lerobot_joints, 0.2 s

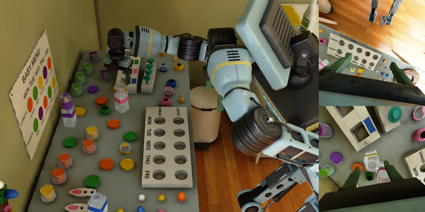R joints 116 40 -70 37 73 -100 -65, 637 -503 114, -1 -1 -100, -86 50 0, 68. L joints 144 3 -74 90 -62 105 -85, 361 -55 321, 0 0 -100, 0 100 0, 110. Torso joints 396. Base. Camera 720 841 1050, -15 -76 -63, -98 19 0
{"right_j1.pos": 115.6, "right_j2.pos": 40.0, "right_j3.pos": -70.0, "right_j4.pos": 36.7, "right_j5.pos": 73.1, "right_j6.pos": -100.3, "right_j7.pos": -64.9, "right_grip.pos": 62, "left_j1.pos": 144.1, "left_j2.pos": 2.7, "left_j3.pos": -74.0, "left_j4.pos": 90.1, "left_j5.pos": -62.3, "left_j6.pos": 105.4, "left_j7.pos": -84.9, "left_grip.pos": 100, "t1.pos": 396.2, "forward.pos": 0.0, "left.pos": 0.0, "turn_left.pos": 0.0}

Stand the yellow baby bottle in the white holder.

{"right_j1.pos": 112.1, "right_j2.pos": 41.1, "right_j3.pos": -69.2, "right_j4.pos": 38.9, "right_j5.pos": 73.2, "right_j6.pos": -98.0, "right_j7.pos": -63.1, "right_grip.pos": 62, "left_j1.pos": 144.2, "left_j2.pos": 2.6, "left_j3.pos": -74.0, "left_j4.pos": 90.1, "left_j5.pos": -62.3, "left_j6.pos": 105.4, "left_j7.pos": -84.8, "left_grip.pos": 100, "t1.pos": 396.1, "forward.pos": 0.0, "left.pos": 0.1, "turn_left.pos": 0.0}
